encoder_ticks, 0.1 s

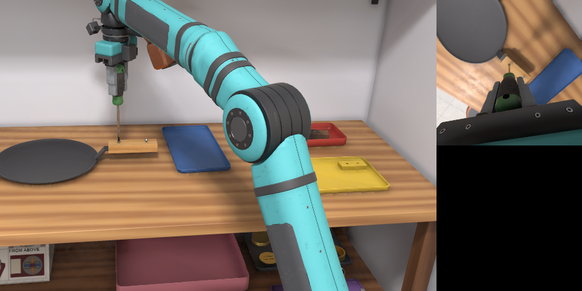R joints -40 26 56 0 98 152, 705 545 197, 0 0 -100, 93 -36 0, 32. Camera -545 247 636, 91 3 -42, 6 -100 6
1590,2347,2680,2047,3163,3773,32

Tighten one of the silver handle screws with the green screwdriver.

1590,2351,2663,2048,3179,3846,22
